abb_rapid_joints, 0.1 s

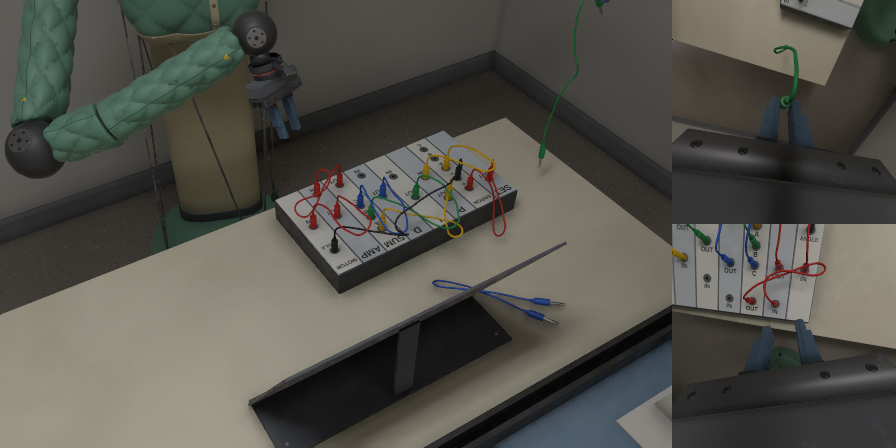R joints 56 15 -70 123 47 -102 51, 563 165 1034, 28 23 -93, 64 -77 0, 29. L joints 102 95 -84 95 95 -105 -67, 547 818 1256, 4 -7 -100, -93 -38 0, 13. Torso joints 770. Camera 1775 8 1938, -70 15 -70, 21 98 0
T_ROB_R: MoveAbsJ [56.2,15.1,-69.8,123.4,47.4,-102.0,51.1], vmax, fine, tool0;
T_ROB_R: g_MoveTo 28.8;
T_ROB_L: MoveAbsJ [101.7,95.5,-84.1,95.0,94.6,-105.1,-67.1], vmax, fine, tool0;
T_ROB_L: g_MoveTo 12.6;
Set_torso [770.1];

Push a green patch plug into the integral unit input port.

T_ROB_R: MoveAbsJ [56.2,15.2,-69.9,123.3,47.4,-101.9,51.0], vmax, fine, tool0;
T_ROB_L: MoveAbsJ [106.4,103.0,-88.7,100.7,98.1,-102.2,-60.3], vmax, fine, tool0;
T_ROB_L: g_MoveTo 0.0;
